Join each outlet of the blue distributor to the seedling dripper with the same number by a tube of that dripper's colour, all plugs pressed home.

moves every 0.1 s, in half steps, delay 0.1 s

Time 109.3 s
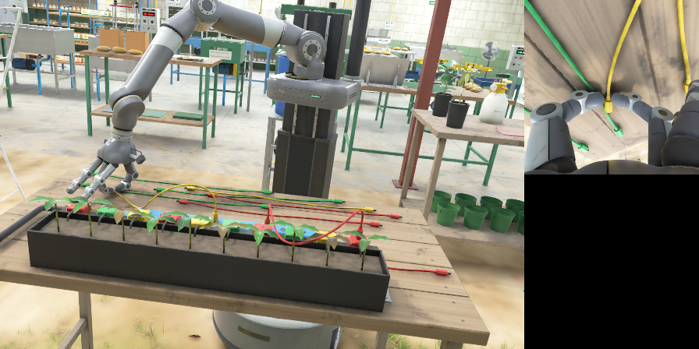C520 R396646572484598493444485418009t500476656i530624657m500508661r470625657e453509631

Rt500509499i500493506m500490494r500493506
Rt500510498i500492506m500488493r500493506
Ri500492506r500492506
Ri500492506m500486492r500492506
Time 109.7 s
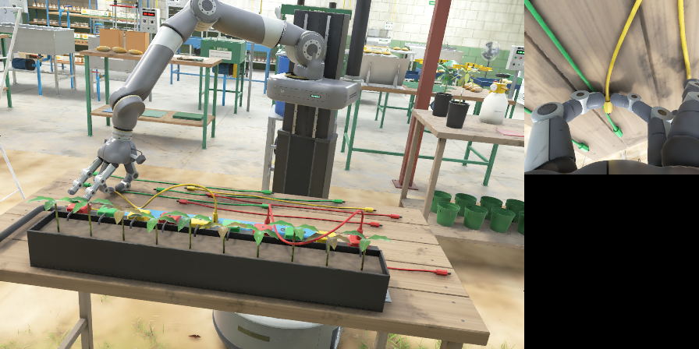C520 R397646572484599493444485418007t500478657i530617663m500508660r470618663e453509631

Ri500492505r500492506
Rt500510497i500492505r500492505
Ri500492505r500492505
R499504496i500492505
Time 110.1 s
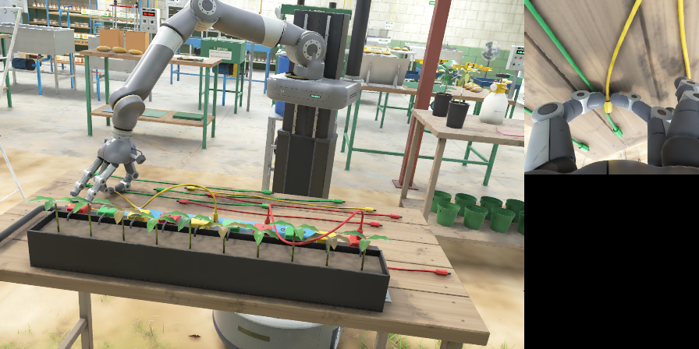C520 R397645572484599493444485418007t500478657i530607670m500508660r470608670e453509631

R499496496i500492505r500494503
R500492498i500492504m500485491
Rt500510496r500495502
Rt500508497m500489494r500495502
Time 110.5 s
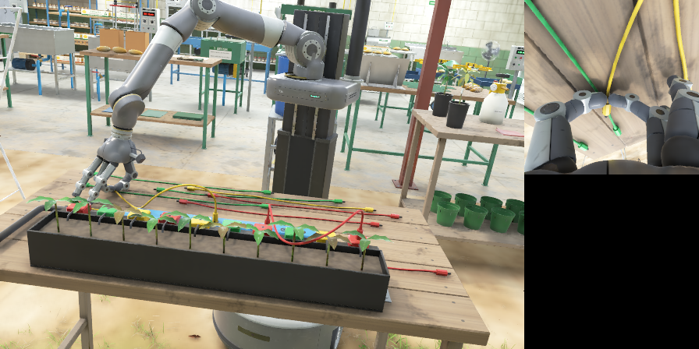C520 R397644571484598492444485418000t500482657i530598675m500504658r470601674e453508632

Rt500507497i500497501m500491495r500495502
Rt500505498m500494497r500495502
Rt500504499m500494498
hold
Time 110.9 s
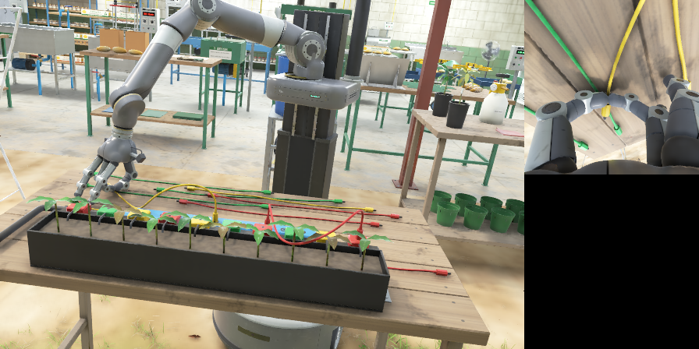C520 R397644571484598492444484419000t500482657i530594676m500504659r470595676e453508632

Rm500494497
Rt500505498m500494497
hold
R500498500
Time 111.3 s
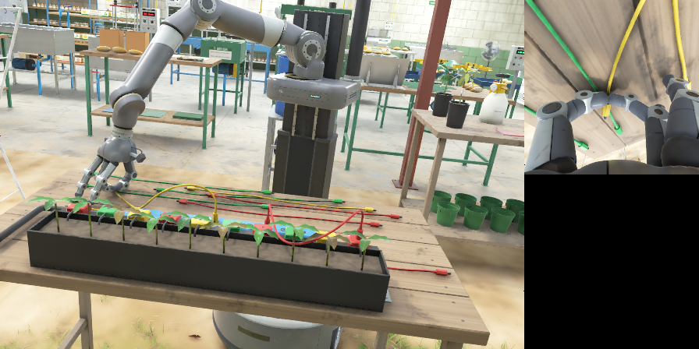C520 R397644571484598492444484419000t500483658i530594676m500504660r470594676e453508632

hold
R500488498
R500466500e502478511
R500442500500502500500e507460517
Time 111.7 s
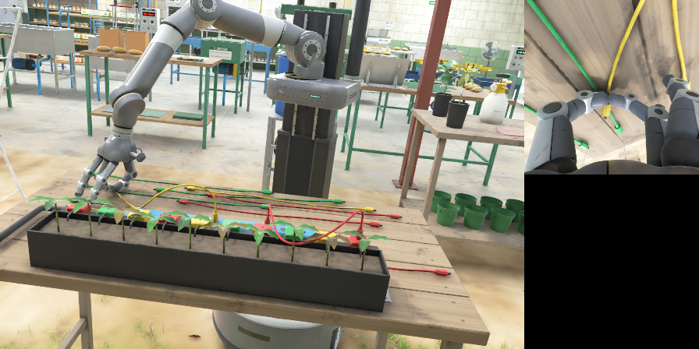C520 R397642571484598492444484419000t500483658i530594676m500504660r470594676e454505633

R502420498496510499500e513444520
R503412494494518497500e517442521
R503422492490526496500t500506497i500501500m500492495r500501500
R506440489489532496500m500490495
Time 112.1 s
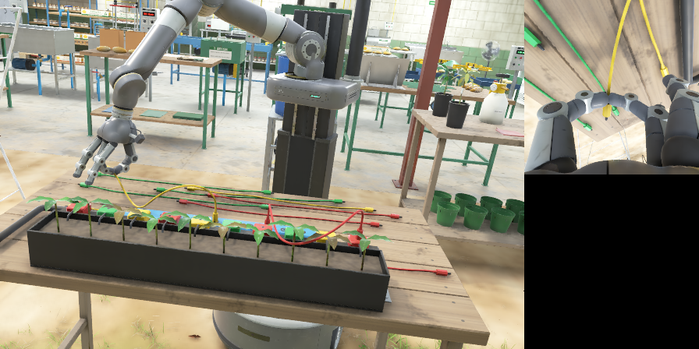C520 R397625571484598490436482425000t500483658i530594676m500504660r470594676e457493637

R509454485487534496500t500507496m500489493
R509460481487534496500t500508496m500488493
R512462480487532496500t500509495m500487491
R512464476486532498500t500510495m500486491
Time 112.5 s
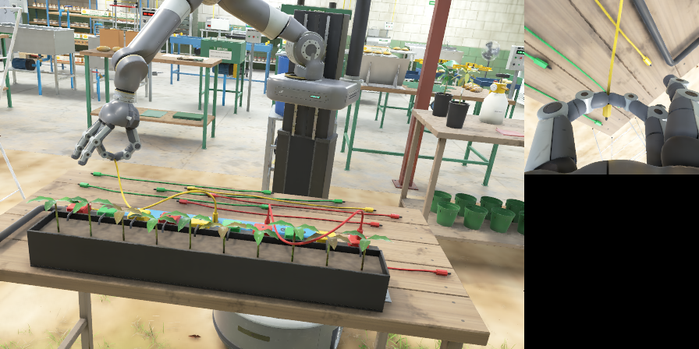C520 R399615567483597484419477446000t500483658i530595676m500504661r470595676e460486638

R515468470484532497500
R516470464484530499500i500499500
R521474461482530499500
R524478457482530499500
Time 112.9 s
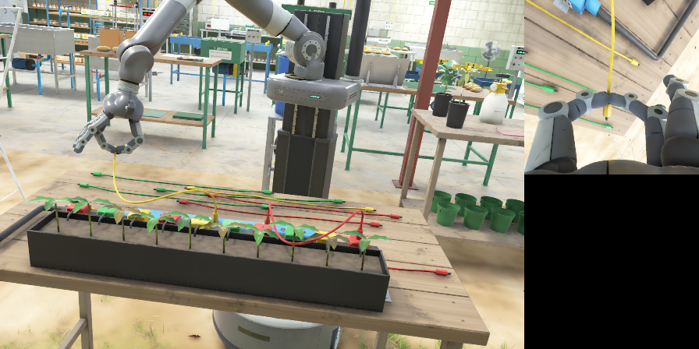C520 R402608560480595477409473470000t500484659i530594677m500504661r470595676e465480636

R526482452480528499500
R528486444478528498500
R530488440476526498500
R533490439474524498500
